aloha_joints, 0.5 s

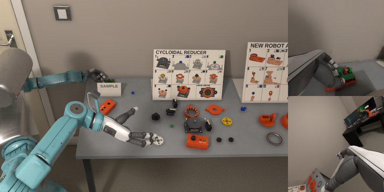R joints 30 129 16 133 -113 75 0, 487 -389 503, 97 8 -22, 4 -98 -20, 96, tips 15 -12 123, 21 106 124, 4 106 125. L joints 25 40 -18 100 2 -53 114, 636 368 35, 69 -37 -62, -45 -89 2, 25, tips 15 -19 125, 15 -75 125, 7 -43 72. Torso joints 205. Base. Camera 172 -897 1216, 37 61 -70, 87 -49 4
[0.444, 0.703, -0.311, 1.747, 0.034, -0.918, 1.990, 0.26, 0.015, -0.019, 0.125, 0.015, -0.075, 0.125, 0.007, -0.043, 0.072, 0.518, 2.246, 0.283, 2.327, -1.967, 1.303, 0.000, 1.00, 0.015, -0.012, 0.123, 0.021, 0.106, 0.124, 0.004, 0.106, 0.125, 0.205, 0.000, 0.000, 0.000]

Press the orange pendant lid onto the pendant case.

[0.463, 0.730, -0.306, 1.796, 0.073, -0.970, 1.975, 0.27, 0.015, -0.017, 0.125, 0.015, -0.077, 0.125, 0.007, -0.044, 0.074, 0.517, 2.246, 0.283, 2.328, -1.967, 1.304, 0.001, 1.00, 0.015, -0.012, 0.123, 0.021, 0.106, 0.124, 0.004, 0.106, 0.125, 0.205, 0.000, 0.000, 0.000]
